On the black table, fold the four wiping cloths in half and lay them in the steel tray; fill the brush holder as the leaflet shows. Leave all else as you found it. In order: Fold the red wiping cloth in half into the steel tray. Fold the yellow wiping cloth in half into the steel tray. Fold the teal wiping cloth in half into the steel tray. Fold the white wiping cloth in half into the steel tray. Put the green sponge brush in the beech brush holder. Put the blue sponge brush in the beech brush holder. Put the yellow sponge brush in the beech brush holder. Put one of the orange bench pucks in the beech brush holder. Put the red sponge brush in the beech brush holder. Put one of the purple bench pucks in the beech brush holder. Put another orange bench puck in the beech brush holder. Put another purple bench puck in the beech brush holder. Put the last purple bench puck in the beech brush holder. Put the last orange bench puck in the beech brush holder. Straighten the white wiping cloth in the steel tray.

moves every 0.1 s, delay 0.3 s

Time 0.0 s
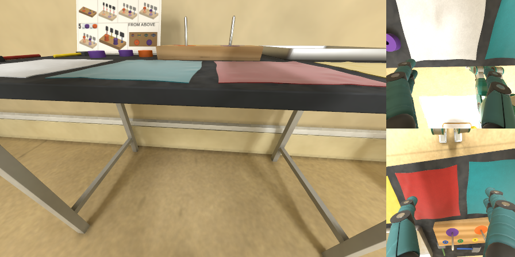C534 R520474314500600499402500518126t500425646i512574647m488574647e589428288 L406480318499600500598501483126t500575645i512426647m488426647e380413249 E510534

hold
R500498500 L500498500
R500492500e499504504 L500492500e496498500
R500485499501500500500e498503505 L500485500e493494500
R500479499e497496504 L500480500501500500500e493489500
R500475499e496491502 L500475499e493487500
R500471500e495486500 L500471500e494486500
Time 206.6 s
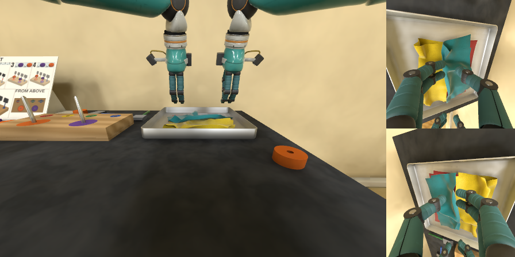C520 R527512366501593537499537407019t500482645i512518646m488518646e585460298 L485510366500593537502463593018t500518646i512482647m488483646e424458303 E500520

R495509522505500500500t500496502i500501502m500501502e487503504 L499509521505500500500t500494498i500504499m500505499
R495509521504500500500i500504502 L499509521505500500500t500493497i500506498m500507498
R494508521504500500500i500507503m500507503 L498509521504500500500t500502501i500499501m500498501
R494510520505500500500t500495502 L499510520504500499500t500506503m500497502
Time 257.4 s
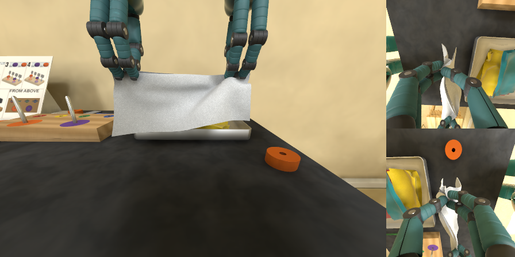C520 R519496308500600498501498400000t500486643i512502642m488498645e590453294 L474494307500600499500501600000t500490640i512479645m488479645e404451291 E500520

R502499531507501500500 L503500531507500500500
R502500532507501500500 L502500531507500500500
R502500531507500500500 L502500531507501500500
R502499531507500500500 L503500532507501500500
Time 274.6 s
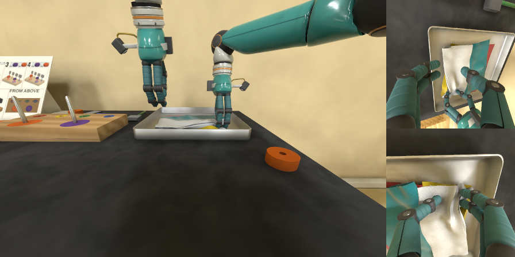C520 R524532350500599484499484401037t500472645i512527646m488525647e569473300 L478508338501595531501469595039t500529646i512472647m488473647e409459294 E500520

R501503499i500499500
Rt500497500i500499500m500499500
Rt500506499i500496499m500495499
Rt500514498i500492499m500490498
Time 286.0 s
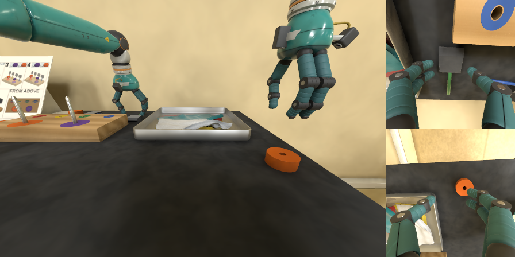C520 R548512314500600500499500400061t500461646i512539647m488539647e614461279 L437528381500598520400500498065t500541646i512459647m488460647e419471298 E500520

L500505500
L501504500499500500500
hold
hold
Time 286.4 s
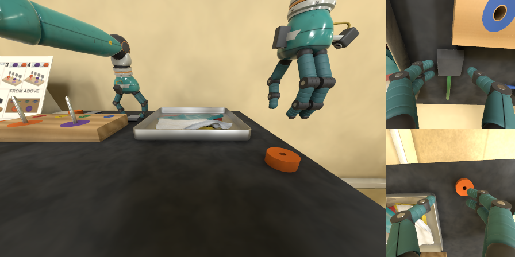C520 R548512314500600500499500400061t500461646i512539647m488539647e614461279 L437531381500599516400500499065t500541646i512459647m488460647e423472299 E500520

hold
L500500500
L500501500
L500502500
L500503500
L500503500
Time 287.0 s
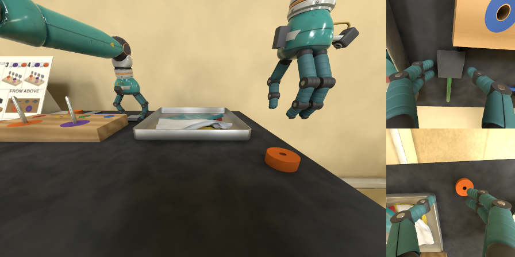C520 R548512314500600500499500400061t500461646i512539647m488539647e614461279 L437531381500599516400500499065t500541646i512459647m488460647e423472299 E500520

L500502500
L500502500
L500503500
L500503500
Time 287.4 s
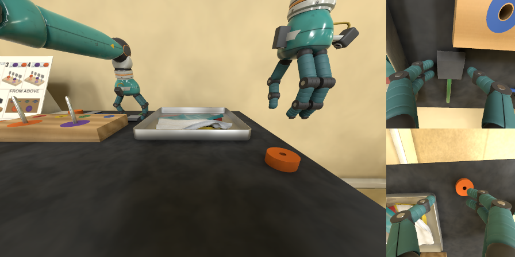C520 R548512314500600500499500400061t500461646i512539647m488539647e614461279 L437532381500599516400500498065t500541646i512459647m488460647e423473299 E500520

L500500500
hold
hold
hold
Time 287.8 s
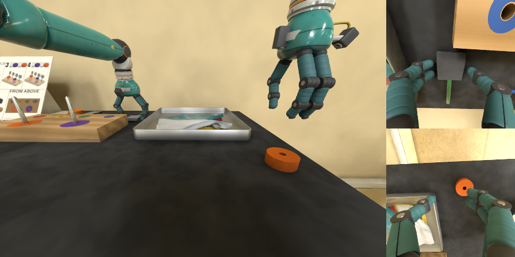C520 R548512314500600500499500400061t500461646i512539647m488539647e614461279 L437533381500599516400500498065t500541646i512459647m488460647e423473299 E500520

hold
hold
Li500501500
L500499500
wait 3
Lt500495500i500505500m500505500
hold
Lt500495500i500505500m500505500
Lt500495500i500505500m500505500
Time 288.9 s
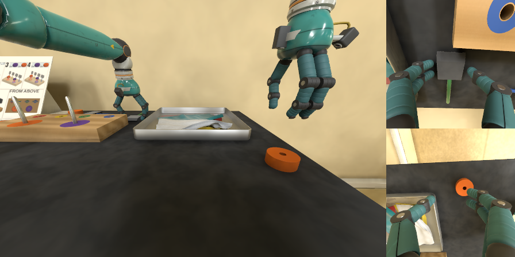C520 R548512314500600500499500400061t500461646i512539647m488539647e614461279 L437533381500599516400500498064t500541646i512460647m488460647e423473299 E500520

Lt500495500i500505500m500505500
Lt500495500i500505500m500505500
Lt500495500i500506500m500506500
Lt500499500i500502500m500501500
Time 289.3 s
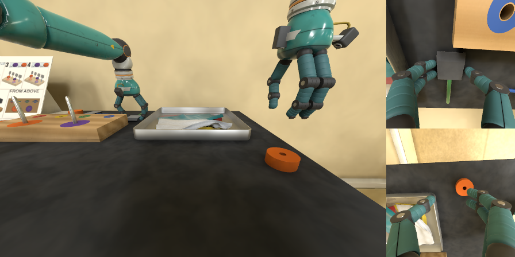C520 R548512314500600500499500400061t500461646i512539647m488539647e614461279 L437533381500599516400500498054t500536646i512465647m488465647e423473299 E500520

Lt500493499i500505499m500505499
Lt500487497i500509498m500509498
Lt500481495i500513497m500513497
Lm500513497
Lt500482495i500514497m500515497
Li500515496
hold
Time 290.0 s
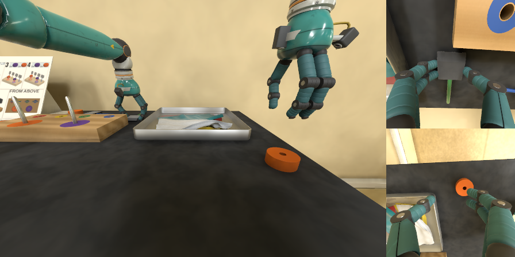C520 R548512314500600500499500400061t500461646i512539647m488539647e614461279 L437533381500599516400500498045t500531646i512469647m488469647e423473299 E500520

hold
L500492501
L500482501
L500473501500502500500
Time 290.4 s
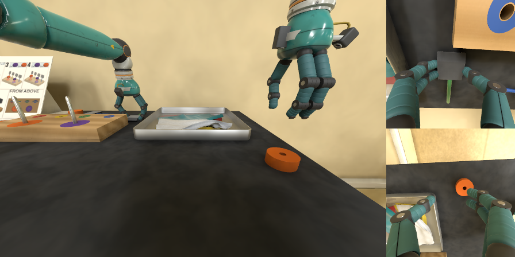C520 R548512314500600500499500400061t500461646i512539647m488539647e614461279 L437533381500599516400500498044t500531646i512470647m488469647e423473299 E500520

L499470501501504501500
L497472500502508502500
L496477499502512503500
L496481499503515503500
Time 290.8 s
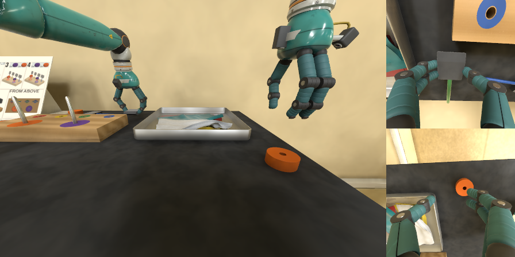C520 R548512314500600500499500400061t500461646i512539647m488539647e614461279 L437522382500599517400500502044t500531646i512470647m488469647e423467299 E500520

L496483498503516504500
L495484497503517504500
L495484498504517504500
L495484498504517504500
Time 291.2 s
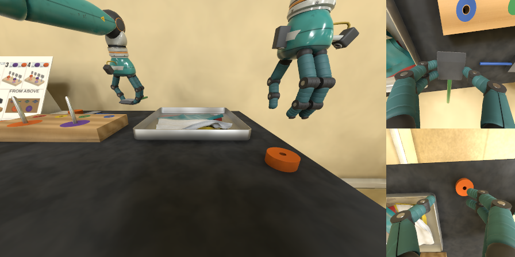C520 R548512314500600500499500400061t500461646i512539647m488539647e614461279 L435514381499598521402495519044t500531646i512470647m488469647e418464298 E500520

L495484498504517504500
L495485498504517504500
L495487497504516505500
L495489497504516506500
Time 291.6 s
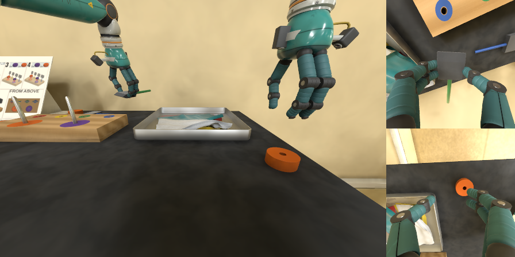C520 R548512314500600500499500400061t500461646i512539647m488539647e614461279 L433507380499596527411487543044t500531646i512470647m488469647e411461295 E500520

L495490497505516507500
L495491497506515508500
L494491497506515508500
L494491497505515507500
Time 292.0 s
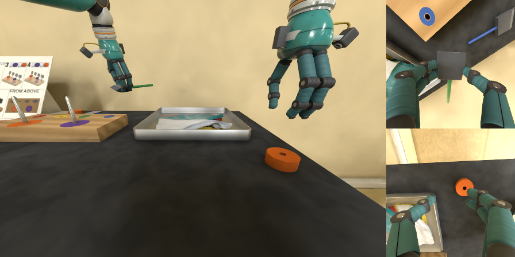C520 R548512314500600500499500400061t500461646i512539647m488539647e614461279 L431501379498594534426476563044t500531646i512470647m488469647e405459292 E500520

L494491497505515507500
L495491497506515508500
L495491497506515508500
L494491497505515508500
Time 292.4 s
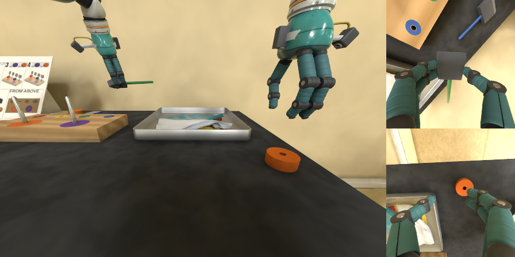C520 R548512314500600500499500400061t500461646i512539647m488539647e614461279 L428497378496590543446462575044t500531646i512470647m488469647e399457289 E500520

L494491497505515508500
L494492497506515507500
L494492497506515507500
L494492496505515508500
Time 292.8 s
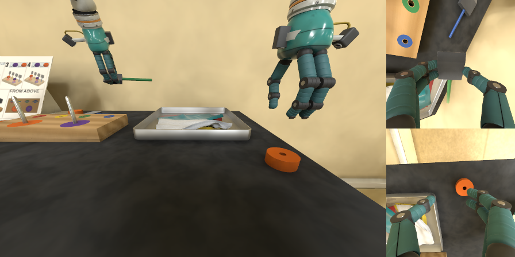C520 R548512314500600500499500400061t500461646i512539647m488539647e614461279 L425493377496585552470449581044t500531646i512470647m488469647e393456284 E500520

L494491496505514509500
L494492496506513510500
L494494496506512511500
L494495495506511512500
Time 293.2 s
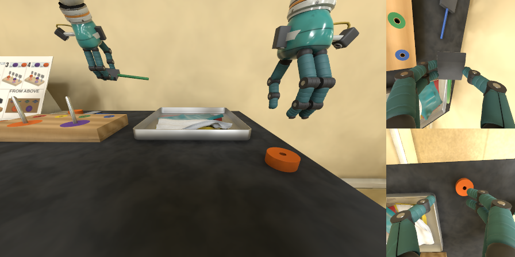C520 R548512314500600500499500400061t500461646i512539647m488539647e614461279 L423489375498580560495440580044t500531646i512470647m488469647e387455279 E500520

L494495495507511512500
L494494495507511512500
L493494494506511513500
L493494495506511513500
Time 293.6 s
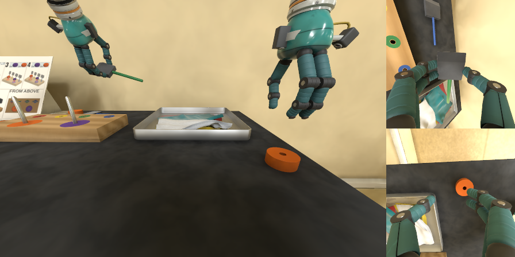C520 R548512314500600500499500400061t500461646i512539647m488539647e614461279 L420485373496572569523434571044t500531646i512470647m488469647e381454273 E500520

L493495495506511512500
L493496495506511512500
L493495495507511512500
L494494495507511513500
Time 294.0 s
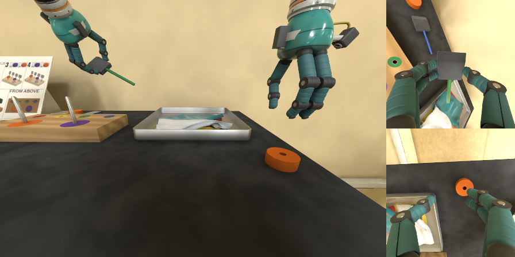C520 R548512314500600500499500400061t500461646i512539647m488539647e614461279 L418483371495565575545434560044t500531646i512470647m488469647e378453269 E500520

L494494494507511513500
L493496494506511512500
L492496494506510512500
L492498494507509513500
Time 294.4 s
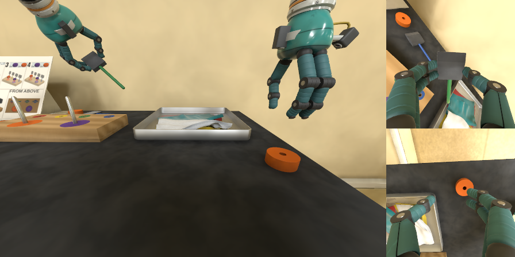C520 R548512314500600500499500400061t500461646i512539647m488539647e614461279 L414480369496555583568441542044t500531646i512470647m488469647e373452261 E500520

L493501493507508513500
L496501495505505508500
hold
hold
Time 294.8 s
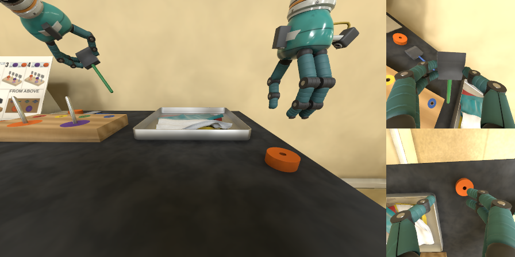C520 R548512314500600500499500400061t500461646i512539647m488539647e614461279 L411479367498547588582451528044t500531646i512470647m488469647e370451256 E500520

hold
L496502496503502506500
L492505491507505513500
L491506489508506515500
L492506489508506514500
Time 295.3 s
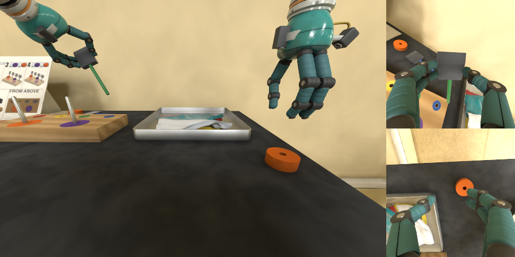C520 R548512314500600500499500400061t500461646i512539647m488539647e614461279 L411479366499544590585454524044t500531646i512470647m488469647e369451253 E500520

L494505491507505511500
L495504494505504509500
L495504495504503508500e497504493
L498504495504503507500e496513494
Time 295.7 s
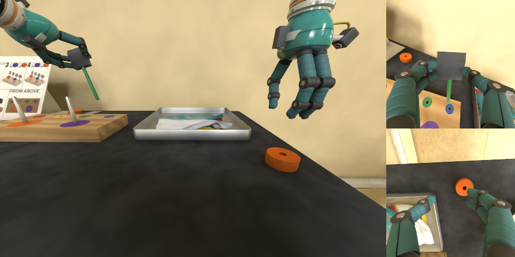C520 R548512314500600500499500400061t500461646i512539647m488539647e614461279 L407481362498534594595471513044t500531646i512470647m488469647e367451247 E500520

L504505498504503506500e495522497
Re500500500 L504505499503502504500e495530498
Re500500500 L495503497503500503500e494534492
L490502495503500503500e494533488
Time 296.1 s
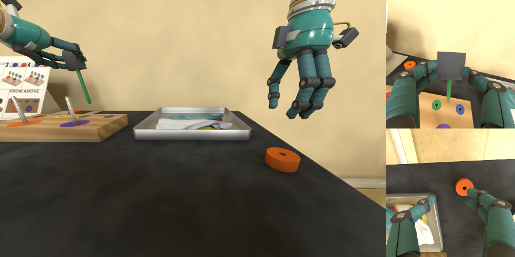C520 R548512314500600500499500400061t500461646i512539647m488539647e614461279 L406483359500526597599484505044t500531646i512470647m488469647e364456243 E500520

L494503496503501504500e497532492
L498501498503501504500e499532495
L497502497503500504500e501533495
L498505497503501505500e504545494
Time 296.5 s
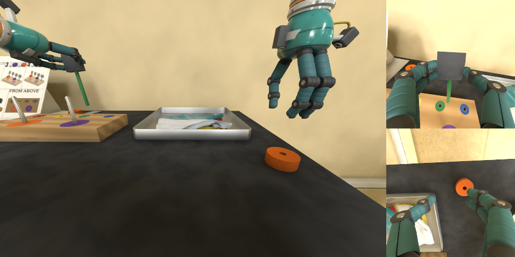C520 R548512314500600500499500400061t500461646i512539647m488539647e614461279 L406484358500523597599489502044t500531646i512470647m488469647e363467241 E500520

L498506496504501506500e509556493
L497506497503500504500e508541495
Le504516498
hold
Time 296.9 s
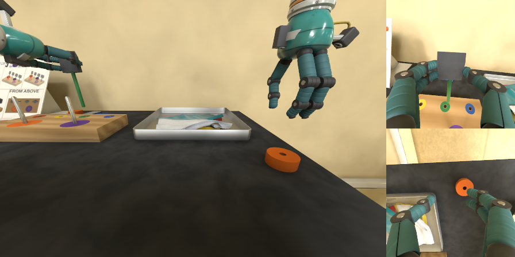C520 R548512314500600500499500400061t500461646i512539647m488539647e614461279 L405485357500518598600496500044t500531646i512470647m488469647e363483238 E500520

hold
hold
hold
L500502500
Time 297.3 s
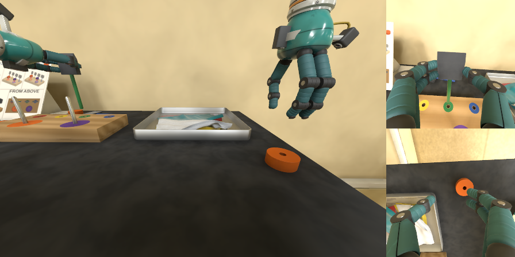C520 R548512314500600500499500400061t500461646i512539647m488539647e614461279 L404486356500515599600499500044t500531646i512470647m488469647e365493237 E500520

L501504500e502507500
L501507500e504514500
L501507500e506517500
L501508500e507518499
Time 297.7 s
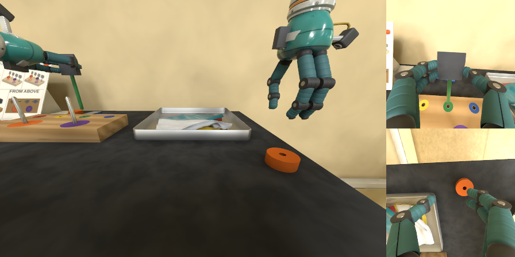C520 R548512314500600500499500400061t500461646i512539647m488539647e614461279 L404487356500516599600499500044t500531646i512470647m488469647e365493237 E500520

L501507500e508518499
L501507500e507515499
L501505500e504510500
L500503500e502505500
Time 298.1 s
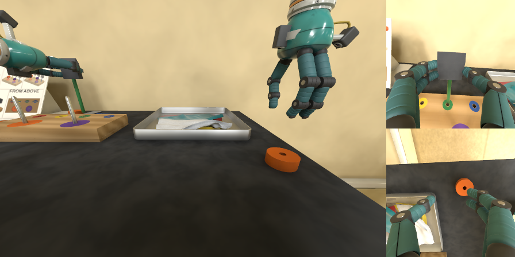C520 R548512314500600500499500400061t500461646i512539647m488539647e614461279 L404490356500516599600499500044t500531646i512470647m488469647e367500237 E500520

Le501502500
hold
hold
hold
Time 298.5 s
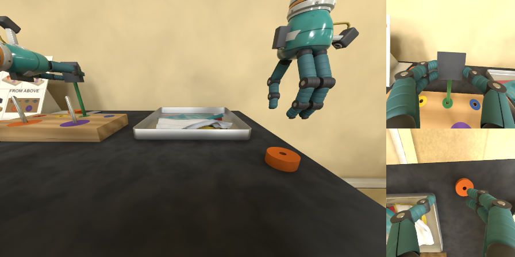C520 R548511314500600500499500400061t500461646i512539647m488539647e614461280 L404491356500516599600499500044t500531646i512470647m488469647e369505236 E500520

hold
L499501500
L499502500
L499503500e502505499
L500503500e504507499
L500503500e504507499
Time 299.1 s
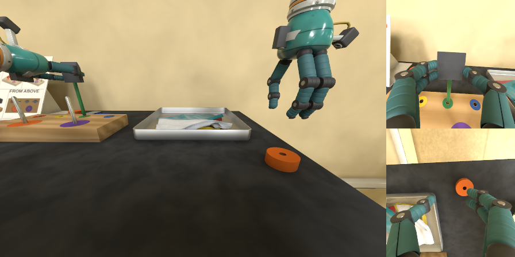C520 R548512314500600500499500400061t500461646i512539647m488539647e614461279 L404492356500516599600499500044t500531646i512470647m488469647e370505236 E500520

L500503500e503507499
L501505500e503507499
L501503500e503506499
L500503500e503506499
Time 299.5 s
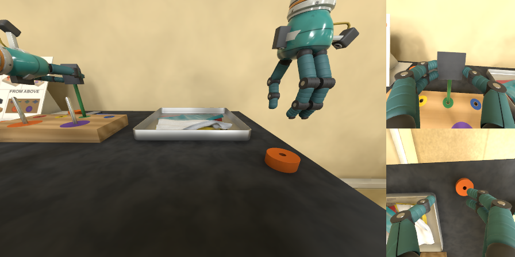C520 R548512314500600500499500400061t500461646i512539647m488539647e614462279 L404494356500516599600499500044t500531646i512470647m488469647e371509236 E500520

L500505500e504508499
L500505500e505509499
L500505500e506510498
L500506500e506510498
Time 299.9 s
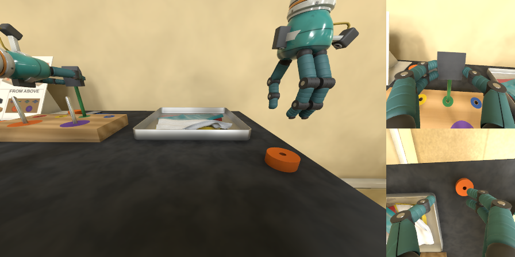C520 R548512314500600500499500400061t500461646i512539647m488539647e614461279 L404495356500516599600499500044t500531646i512470647m488469647e372510235 E500520

L500506500e506509498
L501506500e506509498
L501506500e506509499
L500507500e505509498
